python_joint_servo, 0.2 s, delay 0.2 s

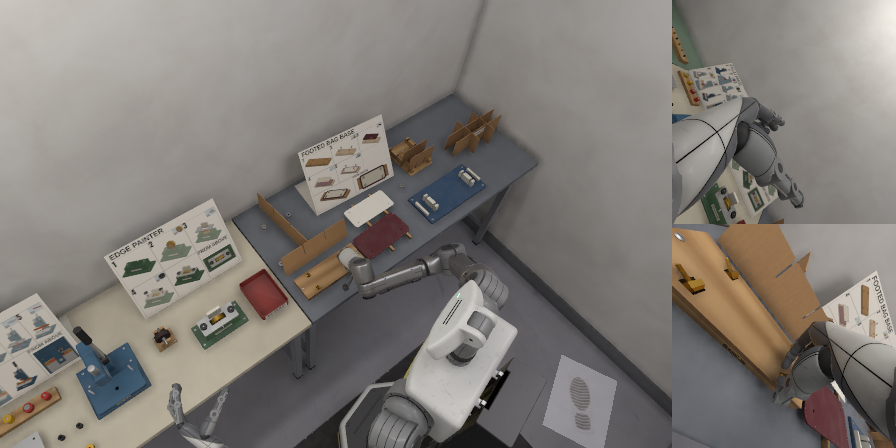R joints 21 40 -54 109 -3 -92 66, 558 -284 26, -5 -34 -94, 97 -23 4, 4, tips 17 36 122, 19 65 123, 7 47 80, -11 43 72. L joints -21 56 29 134 64 -18 103, 508 452 488, 57 -81 17, -82 -57 2, 104, tips 9 10 133, 25 -112 135, 7 -113 135, -11 -113 131. Torso joints 807. Base. Camera 96 518 1735, 31 -45 -84, -79 -62 4
right.servo_j([0.373, 0.692, -0.943, 1.899, -0.054, -1.605, 1.158])
right.gripper.move(0.004)
right.move_thumb(0.017, 0.036, 0.122)
right.move_index(0.019, 0.065, 0.123)
right.move_middle(0.007, 0.047, 0.080)
right.move_ring(-0.011, 0.043, 0.072)
left.servo_j([-0.359, 0.980, 0.508, 2.341, 1.120, -0.308, 1.795])
left.gripper.move(0.104)
left.move_thumb(0.009, 0.010, 0.133)
left.move_index(0.025, -0.112, 0.135)
left.move_middle(0.007, -0.113, 0.135)
left.move_ring(-0.011, -0.113, 0.131)
torso.move(0.807)
base.move(0.000, 0.000, 0.000)

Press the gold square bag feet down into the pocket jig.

right.servo_j([0.370, 0.690, -0.944, 1.897, -0.054, -1.600, 1.159])
right.gripper.move(0.000)
right.move_thumb(0.017, 0.040, 0.123)
right.move_index(0.019, 0.062, 0.124)
left.servo_j([-0.355, 0.979, 0.506, 2.340, 1.117, -0.310, 1.796])
